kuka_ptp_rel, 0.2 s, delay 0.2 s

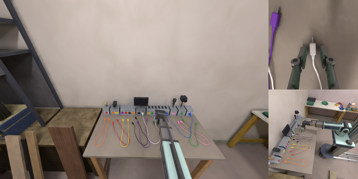R joints 5 82 91 75 5 -63 -14, 741 -50 860, 32 4 -95, 13 -99 0, 30. Torso joints 677. Base. Camera 45 172 1691, 86 2 -50, 2 -100 0

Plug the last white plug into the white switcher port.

GRIP(0.0)
